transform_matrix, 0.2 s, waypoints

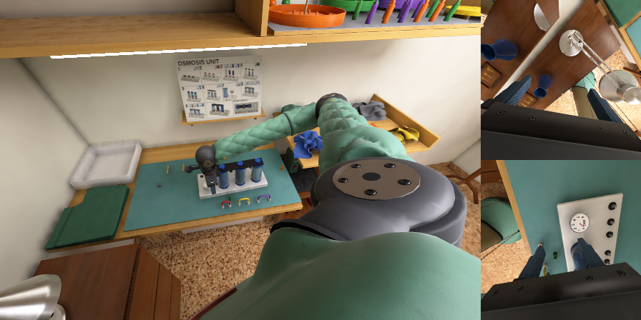R 582 -302 123, 3 -2 -100, 90 -42 4, 64. L 470 495 514, 0 0 -100, 0 -100 0, 110. Base. Head -43 46. Camera 118 -53 839, 50 -47 -73, -68 -73 0
right matrix: 0.424 0.905 0.032 0.582 0.905 -0.424 -0.020 -0.302 -0.004 0.037 -0.999 0.123; gripper: 0.064
left matrix: 1.000 0.003 -0.003 0.470 0.003 -1.000 -0.003 0.495 -0.003 0.003 -1.000 0.514; gripper: 0.110
base: 0.000 0.000 0.000
head: -0.746 0.808

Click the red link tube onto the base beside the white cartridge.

right matrix: -0.003 0.999 0.043 0.563 1.000 0.004 -0.029 -0.305 -0.029 0.042 -0.999 0.126
left matrix: 1.000 0.003 -0.002 0.470 0.003 -1.000 -0.002 0.496 -0.002 0.002 -1.000 0.513
base: 0.000 0.000 -0.001
head: -0.730 0.802
